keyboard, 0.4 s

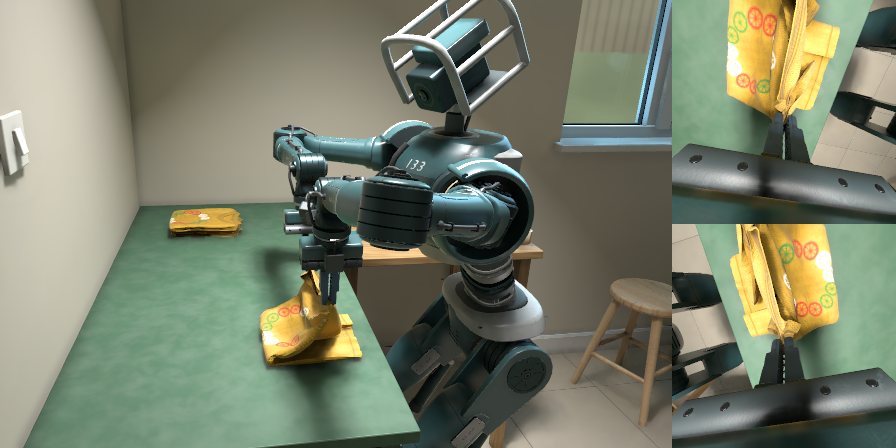R -39 477 1107, 4 99 -17, -98 1 -18, 4. L -1 478 959, -2 100 9, 98 0 19, 5. Base. Camera 616, 1 33 95, 100 -3 0

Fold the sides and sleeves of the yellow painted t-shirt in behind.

R> a9 r6 s2 x1 L> a8 r7 s1 x1
